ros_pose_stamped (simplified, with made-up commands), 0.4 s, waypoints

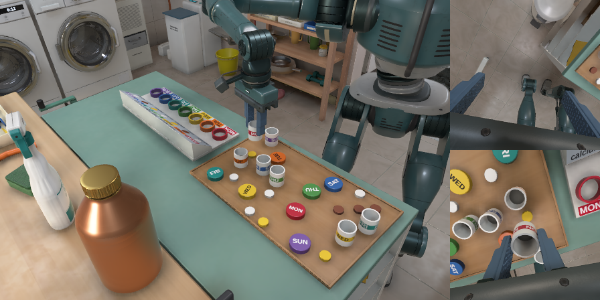R 383 -310 103, 1 0 -100, -51 -86 0, 35. L 446 242 235, 0 0 -100, 0 -100 0, 110. Base. Camera 1046 -31 596, -69 -38 -62, -45 89 -5
right_pose: {position: {x: 0.3827, y: -0.3095, z: 0.1031}, orientation: {x: -0.965, y: 0.262, z: -0.005, w: 0.001}}
right_gripper: {position: 0.0348}
left_pose: {position: {x: 0.4459, y: 0.2421, z: 0.2352}, orientation: {x: 1.000, y: 0.001, z: 0.000, w: 0.000}}
left_gripper: {position: 0.1100}
base: {forward: 0.0000, left: 0.0000, turn_left: 0.000}

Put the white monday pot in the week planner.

right_pose: {position: {x: 0.3527, y: -0.4202, z: 0.0932}, orientation: {x: -0.975, y: 0.223, z: -0.002, w: -0.006}}
right_gripper: {position: 0.0325}
left_pose: {position: {x: 0.4459, y: 0.2424, z: 0.2347}, orientation: {x: 1.000, y: 0.001, z: 0.000, w: 0.000}}
base: {forward: -0.0002, left: 0.0000, turn_left: 0.000}
